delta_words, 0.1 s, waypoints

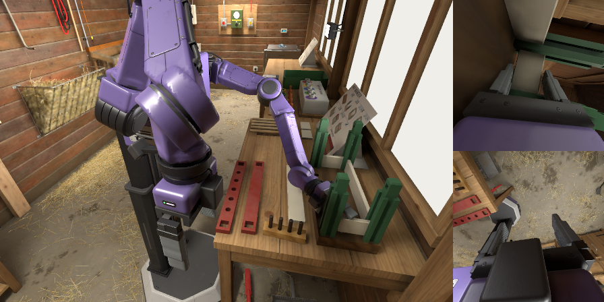R -56 311 254, 0 100 0, -34 0 -94, 94. L 347 556 488, 44 16 -88, 6 -99 -14, 61. Base. Camera 638, -1 53 85, 100 2 0

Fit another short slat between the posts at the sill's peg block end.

R right 1 away 1 L left 20 up 21 away 47 B500500501
